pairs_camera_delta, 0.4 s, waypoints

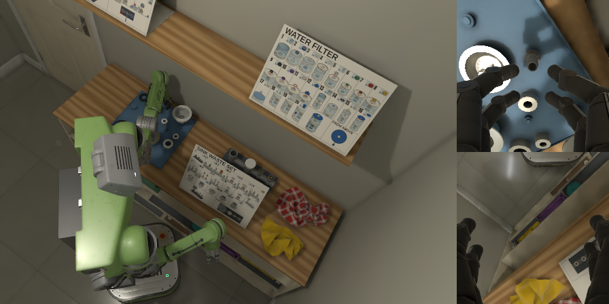R -85 420 1569, -12 46 88, -20 -88 43, 126, tips 18 -74 147, 18 74 147, -18 74 147, -18 -74 147. L -385 -265 2022, -12 47 88, 94 -24 26, 32, tips 19 24 147, 18 -24 147, -18 -24 147, -18 24 147. Base. Camera 1775, 12 -46 -88

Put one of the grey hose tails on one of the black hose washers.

R: position x=+0 y=+0 z=+0 rotation rx=+0.0 ry=+0.0 rz=+0.0 index index_x=+0 index_y=+0 index_z=+0 middle middle_x=+0 middle_y=+0 middle_z=+0 | L: position x=-1 y=+4 z=+8 rotation rx=+0.7 ry=-0.1 rz=+0.2 grip=-8 thumb thumb_x=+0 thumb_y=-5 thumb_z=+0 index index_x=+0 index_y=+5 index_z=+0 middle middle_x=+0 middle_y=+6 middle_z=+0 ring ring_x=+0 ring_y=-6 ring_z=+0 | base forward=+0 left=+0 turn_left=+0.0
